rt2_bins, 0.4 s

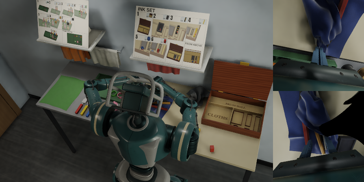R 495 100 32, 4 0 -100, 98 20 4, 42. L 483 255 17, -1 0 -100, -100 0 1, 2. Base. Camera -568 -419 1512, 56 36 -75, 39 -91 -15

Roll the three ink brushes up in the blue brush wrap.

0 135 129 125 128 129 128 157 128 128 128 128 128 128 246 128 128 128
